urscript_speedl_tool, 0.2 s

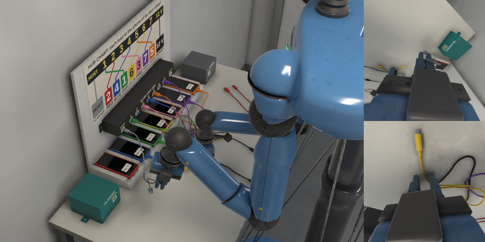R 92 1310 1237, 0 100 0, -28 0 96, 28. L -59 1113 967, -25 96 13, -96 -26 9, 7. Base. Camera 2106, 1 66 75, 100 -1 0

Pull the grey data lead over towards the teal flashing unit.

speedl(in_tool([0.021, 0.008, -0.058, 0.00, 0.00, 0.02]), a=5) # right
rq_move(180) # right
speedl(in_tool([0.000, 0.000, 0.000, 0.00, 0.00, 0.00]), a=5) # left
rq_move(238) # left
set_base([0.000, 0.000, 0.00])
